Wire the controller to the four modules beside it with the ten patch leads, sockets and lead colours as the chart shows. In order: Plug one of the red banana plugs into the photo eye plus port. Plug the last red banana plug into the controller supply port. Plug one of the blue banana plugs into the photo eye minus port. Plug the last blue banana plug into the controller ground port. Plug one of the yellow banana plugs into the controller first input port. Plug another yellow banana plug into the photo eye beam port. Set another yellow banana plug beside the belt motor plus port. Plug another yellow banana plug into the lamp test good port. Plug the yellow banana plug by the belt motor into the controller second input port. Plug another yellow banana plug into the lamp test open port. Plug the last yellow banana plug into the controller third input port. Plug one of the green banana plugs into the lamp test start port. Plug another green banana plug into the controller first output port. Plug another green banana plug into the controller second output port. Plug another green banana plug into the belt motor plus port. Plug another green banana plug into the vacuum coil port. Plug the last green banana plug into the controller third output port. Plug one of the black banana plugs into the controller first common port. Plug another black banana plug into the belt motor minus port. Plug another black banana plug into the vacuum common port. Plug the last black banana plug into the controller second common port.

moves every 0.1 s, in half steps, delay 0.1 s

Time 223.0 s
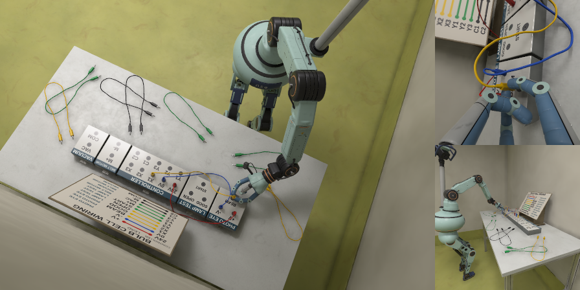C572 R554861307423548457544588519017t500527600i511502643m489503642e600759383

R500510500
R500506500
hold
hold
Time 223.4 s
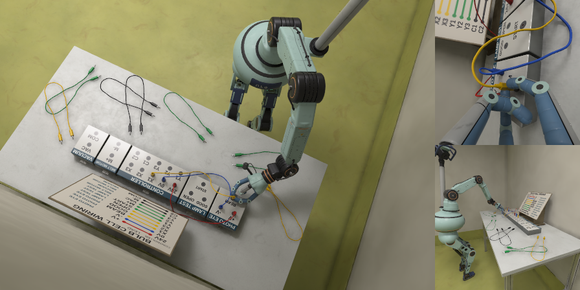C572 R554862307423548457544588519017t500527600i511500642m489501642e600760382

R500502500497502500500
R500504500
R500506500497502500500
R500508500
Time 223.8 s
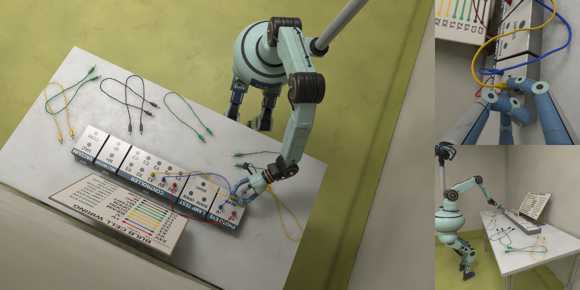C572 R554863307423547457545588516017t500527600i511500642m489501642e600761382

hold
hold
hold
Rt500500499i506504500m495503499
Ri506504499m494504499
